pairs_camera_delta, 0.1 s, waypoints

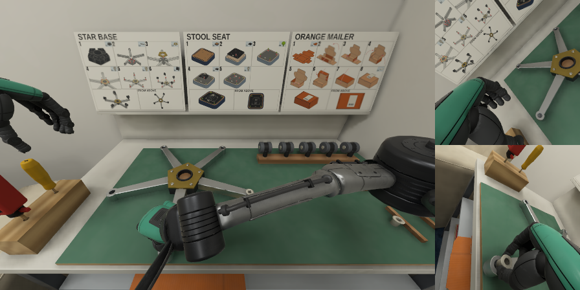R -125 228 333, -3 80 60, -86 -32 39, 5, tips 16 31 124, 16 57 125, 6 45 63, -10 43 56, -22 42 51. L -364 -19 309, 0 85 53, -20 52 -83, 62, tips 15 -8 124, 21 -85 126, 4 -85 125, -12 -86 122, -27 -88 109. Base. Head 0 20. Camera 434, 0 -84 -54

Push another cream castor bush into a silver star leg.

R: position x=+0 y=+6 z=+2 rotation rx=+0.1 ry=-0.1 rz=+0.1 grip=-5 thumb thumb_x=+0 thumb_y=+11 thumb_z=-3 index index_x=+1 index_y=-9 index_z=-3 middle middle_x=+0 middle_y=-1 middle_z=+1 ring ring_x=+0 ring_y=-1 ring_z=+0 little little_x=+1 little_y=-2 little_z=+1 | L: position x=-1 y=+1 z=+0 grip=-1 thumb thumb_x=-1 thumb_y=+1 thumb_z=+0 index index_x=+0 index_y=+0 index_z=+0 middle middle_x=+0 middle_y=+0 middle_z=+0 ring ring_x=+0 ring_y=+0 ring_z=+0 little little_x=+0 little_y=+1 little_z=+0 | base forward=+0 left=+1 turn_left=+0.0 | head pan=+0.4 tilt=-0.1
